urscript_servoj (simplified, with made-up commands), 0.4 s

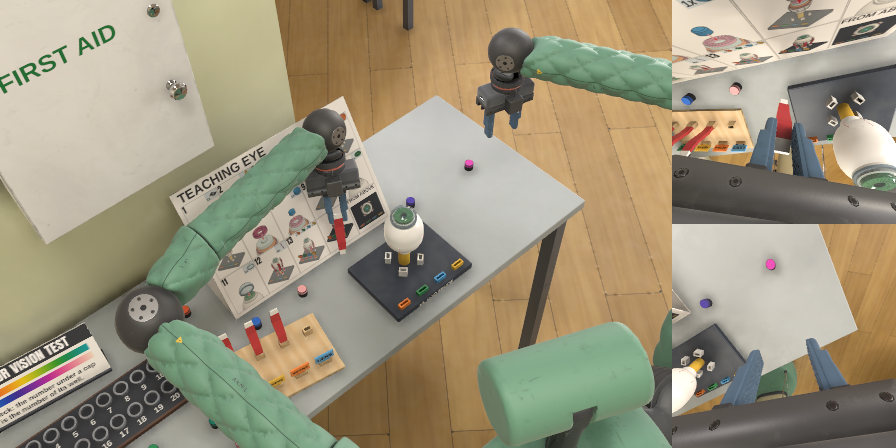R joints 124 52 -112 100 -69 92 -135, 765 -326 241, 0 0 -100, -1 -100 0, 51. L joints 103 32 -91 96 113 -104 -125, 745 78 173, -27 6 -96, -19 -98 0, 18. Torso joints 486. Base. Camera -231 373 1418, 60 -18 -78, -38 -92 -8
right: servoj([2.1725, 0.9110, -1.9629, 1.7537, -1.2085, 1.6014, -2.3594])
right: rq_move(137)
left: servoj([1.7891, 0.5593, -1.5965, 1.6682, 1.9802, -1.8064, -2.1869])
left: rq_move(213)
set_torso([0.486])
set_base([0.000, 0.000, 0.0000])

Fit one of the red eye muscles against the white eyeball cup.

right: servoj([2.1737, 0.9098, -1.9621, 1.7543, -1.2075, 1.6026, -2.3576])
left: servoj([1.8081, 0.3760, -1.6135, 1.5352, 1.9850, -1.8191, -2.3177])
left: rq_move(227)
set_base([0.000, 0.000, 0.0002])
